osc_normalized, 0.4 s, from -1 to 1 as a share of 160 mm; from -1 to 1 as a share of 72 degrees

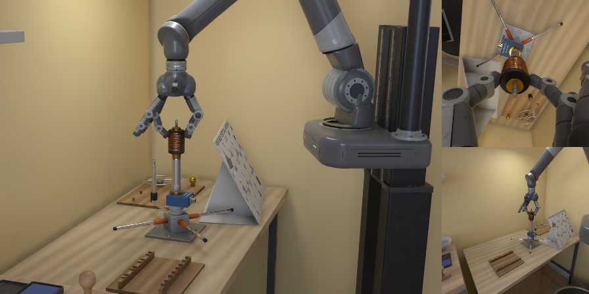R 533 -96 312, 0 0 -100, 100 -9 0, 42, tips 0 -34 176, 30 109 170, 0 31 177, -30 105 172. Base. Camera 543 1617 656, -8 -97 -22, -100 8 2

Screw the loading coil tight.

[-0.002, -0.006, -0.001, 0.000, 0.000, -0.641, 0.65, 0.000, 0.000, 0.000, 0.000, -0.037, 0.020, 0.000, 0.000, 0.000, 0.000, -0.007, 0.002, 0.000, 0.000, 0.000]
